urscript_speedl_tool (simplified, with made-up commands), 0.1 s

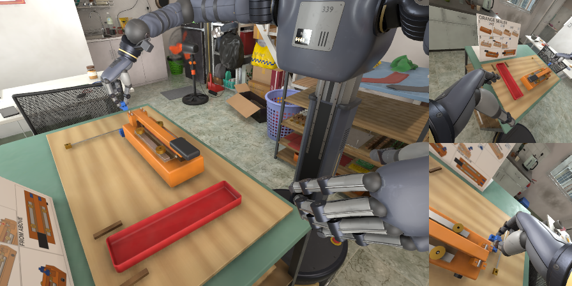R -311 282 703, 0 100 0, -79 1 -62, 1, tips 15 35 124, 18 57 126, 7 45 63, -10 43 56, -22 42 51. L 148 185 214, -19 57 80, 92 -18 34, 96, tips 15 12 123, 21 -106 124, 4 -106 125, -13 -107 122, -28 -104 102. Base. Camera 441, -2 54 84, 100 3 0

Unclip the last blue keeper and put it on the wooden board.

right: speedl(in_tool([-0.031, 0.163, 0.169, -0.03, 0.01, 0.04]), a=5)
right: rq_move(254)
right: set_thumb([0.001, -0.013, 0.006])
right: set_index([0.001, 0.016, 0.002])
right: set_middle([0.000, 0.000, 0.000])
right: set_ring([0.000, 0.000, 0.000])
right: set_little([0.000, 0.000, 0.000])
left: speedl(in_tool([0.000, 0.000, 0.000, 0.00, 0.00, 0.00]), a=5)
left: rq_move(0)
left: set_thumb([0.000, 0.000, 0.000])
left: set_index([0.000, 0.000, 0.000])
left: set_middle([0.000, 0.000, 0.000])
left: set_ring([0.000, 0.000, 0.000])
left: set_little([0.000, 0.000, 0.000])
set_base([0.000, 0.000, 0.00])
